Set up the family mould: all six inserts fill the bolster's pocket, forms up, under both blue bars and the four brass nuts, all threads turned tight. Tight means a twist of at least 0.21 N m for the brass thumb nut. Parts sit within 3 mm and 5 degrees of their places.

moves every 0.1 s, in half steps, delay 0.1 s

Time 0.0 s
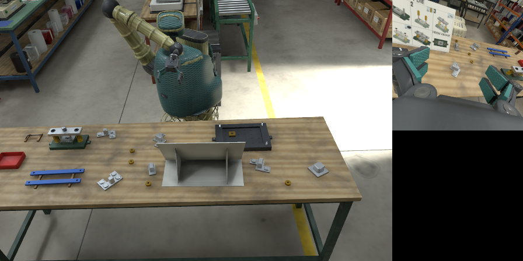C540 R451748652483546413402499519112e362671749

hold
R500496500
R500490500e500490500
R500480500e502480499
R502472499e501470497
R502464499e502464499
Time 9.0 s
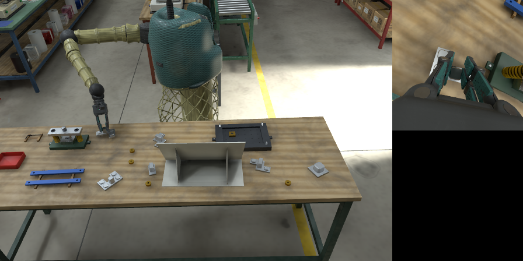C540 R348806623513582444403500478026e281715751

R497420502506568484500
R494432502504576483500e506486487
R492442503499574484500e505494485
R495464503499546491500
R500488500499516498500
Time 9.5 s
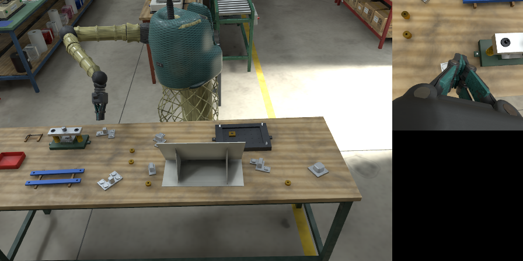C540 R347786624492583446408514535000e282709750

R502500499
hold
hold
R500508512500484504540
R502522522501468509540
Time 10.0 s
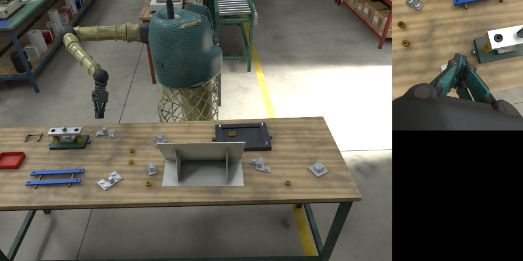C540 R347784624490583446410515540000e282709751

R500538526500448514540
R501552523500436519540
R501552513499442517540
R502544506498458511540
R501526502497478507540
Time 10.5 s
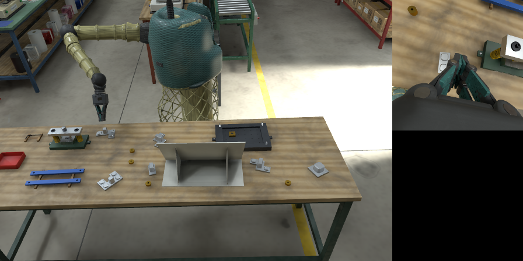C540 R347795630503583444400502498006e280710757

R501508502498492501519
hold
hold
hold
hold
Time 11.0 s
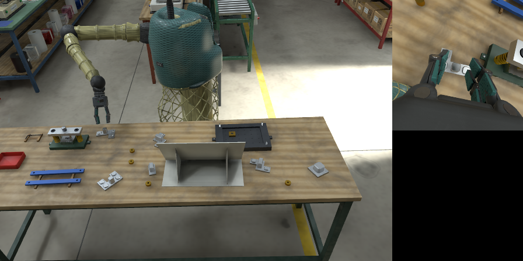C540 R347798630507582444401500488048e280711758

R500514486
R500530474501498502500e503522472
R500544474501496502500
R499546484500496500500
R502540496
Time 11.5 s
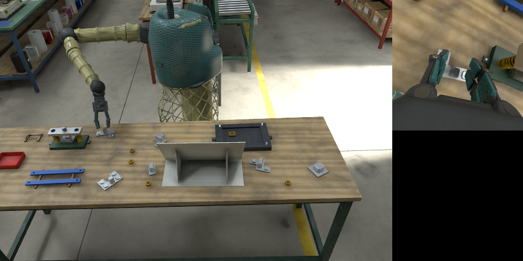C540 R347806625508583444401500486048e281716752

R502528499
R500516500
hold
hold
R501498502500500500460
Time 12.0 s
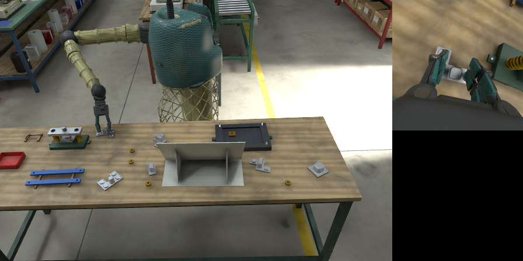C540 R347810625508583444401500485048e281718751

R500498500500500500460
R502500499500500500460
R502500499500500500465
hold
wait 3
R500478500
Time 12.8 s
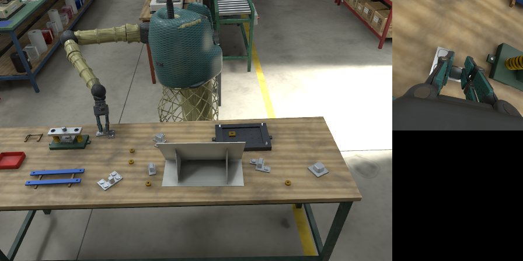C540 R347810625508582444401500485026e281718751

R500454500500504500500
R500428500503524493500
R501416502503548486500
R498418501502566482500e502488499
R497430502501574480500
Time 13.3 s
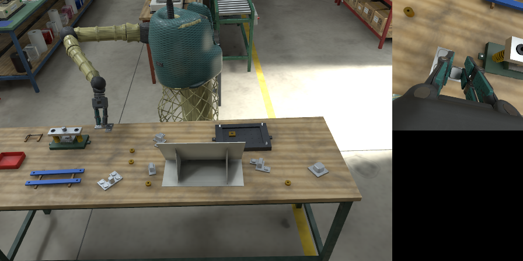C540 R347795626500583444401507510026e281712753

R495434503498576478500
R492434503492572481500
R492440505493558485500
R492452505493542490500
R495472503497522495500
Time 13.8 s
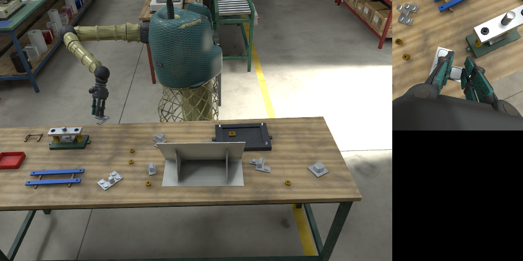C540 R344777627480583447429524566026e282708750

R498490501499508498500
hold
hold
hold
B500500504
B500500510
